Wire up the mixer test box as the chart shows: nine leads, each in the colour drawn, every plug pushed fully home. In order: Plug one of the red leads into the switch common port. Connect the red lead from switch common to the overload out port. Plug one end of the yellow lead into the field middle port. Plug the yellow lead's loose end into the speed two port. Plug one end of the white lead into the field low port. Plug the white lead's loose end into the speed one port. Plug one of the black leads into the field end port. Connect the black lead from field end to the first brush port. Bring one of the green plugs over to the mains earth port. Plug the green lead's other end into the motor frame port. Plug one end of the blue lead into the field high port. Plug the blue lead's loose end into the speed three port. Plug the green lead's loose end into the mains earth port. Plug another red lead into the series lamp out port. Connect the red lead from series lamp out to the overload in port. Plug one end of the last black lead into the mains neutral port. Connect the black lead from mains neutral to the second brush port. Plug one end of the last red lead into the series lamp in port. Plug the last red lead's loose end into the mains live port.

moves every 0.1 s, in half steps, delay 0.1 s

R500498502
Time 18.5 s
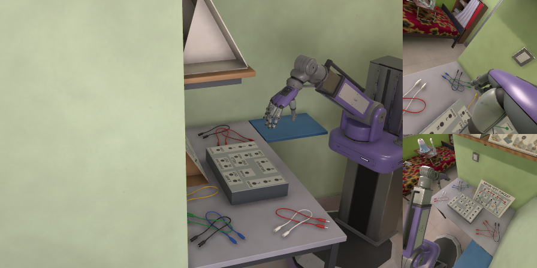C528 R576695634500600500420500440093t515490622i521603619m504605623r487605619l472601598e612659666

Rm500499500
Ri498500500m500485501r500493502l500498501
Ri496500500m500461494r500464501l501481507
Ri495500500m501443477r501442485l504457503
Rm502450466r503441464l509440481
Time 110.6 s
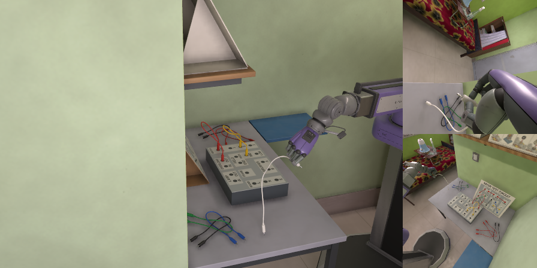C528 R578702582456588517463500407000t517537604i519556603m507533570r492529564l483531556e627661614

R504386519501468506500
R501382524502484502500
R496384536
R486404559500504500500
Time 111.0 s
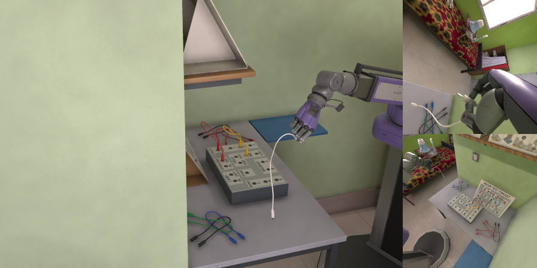C528 R578681585451586511478500402000t517537604i519556603m507533570r492529564l483531556e625642621

R473442590500512500500
R464468611500520500500
R462480617500524500500
R462482617500528498500
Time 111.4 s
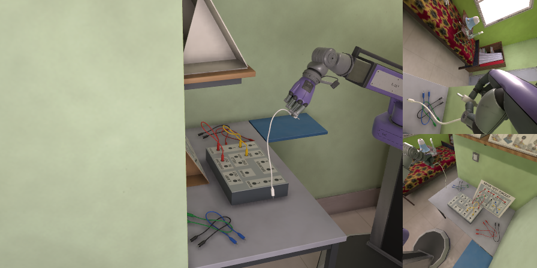C528 R572670604452586515469499405000t517537604i519556603m507533570r492529564l483531556e622635635

R462484619502530498500
R462490619502530500500
R462494619502530500500
R462502619502526500500
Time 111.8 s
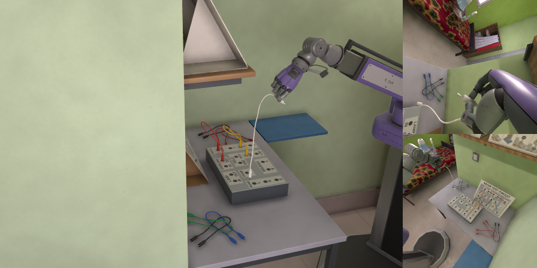C528 R565667628456587524451499413000t517537604i519556603m507533570r492529564l483531556e618633650

R462514617502522500500t504519486l500500501
R470542599502516500500
R482580573
R493606548504500504500
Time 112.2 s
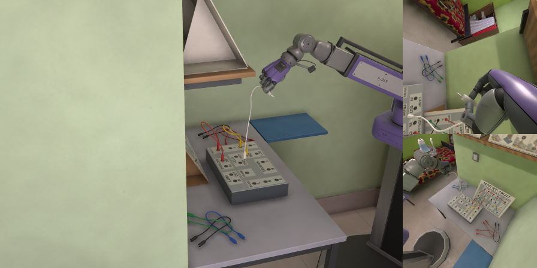C528 R557676651460587530440500420000t519538604i519557603m507533570r492529564l482531557e614640663

R500616538505490509500
R501614544507482511500
R502610559509476513500
R501602572510470517500
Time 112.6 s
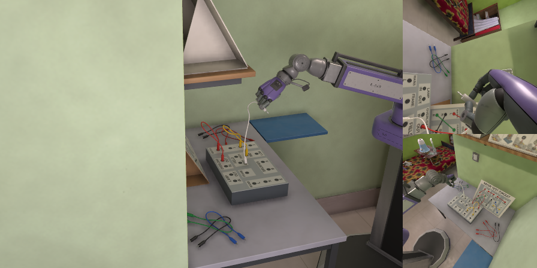C528 R557696658452583529448500415000t519538604i519557603m507533570r492529564l482531557e617661672

R501594583510468521500
R499588588510466521500
R499588590508466521500
R497590588506466523500
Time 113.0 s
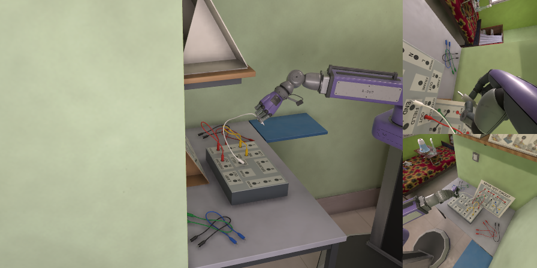C528 R556716675435573521469500405000t519538604i519557604m507533570r492529564l482531557e619680691

R497594586506468521500
R498598578504474517500
R499602570503480512500
R498602556503486508500
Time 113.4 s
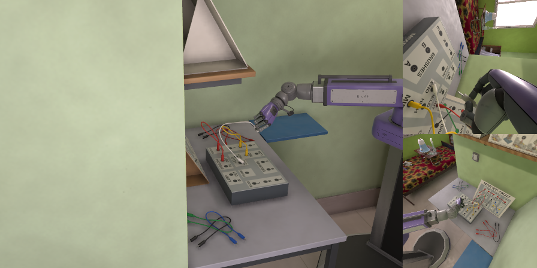C528 R555738693422562507491499400000t519538604i519557604m507533570r492529564l482531557e617700709

R498600540502492504500
R500588522
R501568510502500500500
R502544502
